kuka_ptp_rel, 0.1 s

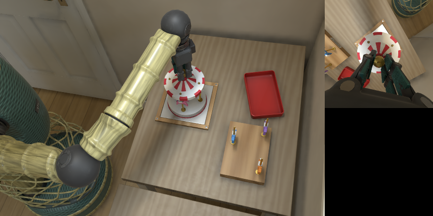R joints 115 28 84 78 111 100 -143, 824 -86 222, -1 1 -100, -25 97 1, 25. Torso joints 471. Camera 817 -785 1177, -7 51 -86, 98 -11 -15

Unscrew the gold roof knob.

GRIP(1.6)
